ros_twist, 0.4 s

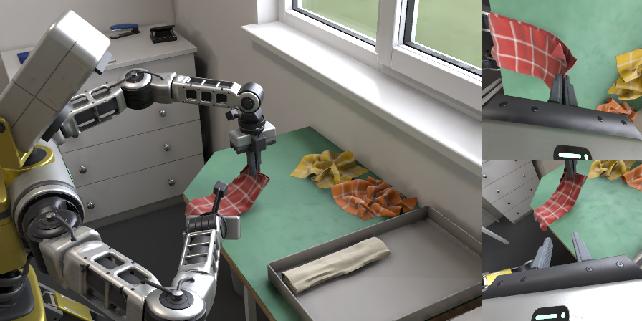R 398 -103 105, 43 73 -53, 86 -51 0, 38. L 583 84 94, 2 0 -100, 100 -1 2, 3. Base. Camera 20 -1078 875, 35 79 -50, 90 -44 -5

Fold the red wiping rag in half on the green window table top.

right_twist: {linear: {x: 0.000, y: 0.000, z: 0.000}, angular: {x: 0.00, y: 0.00, z: 0.00}}
right_gripper: {position: 0.038}
left_twist: {linear: {x: 0.017, y: 0.002, z: 0.027}, angular: {x: 0.01, y: -0.09, z: 0.03}}
left_gripper: {position: 0.000}
cmd_vel: {linear: {x: 0.000, y: 0.000}, angular: {z: 0.000}}
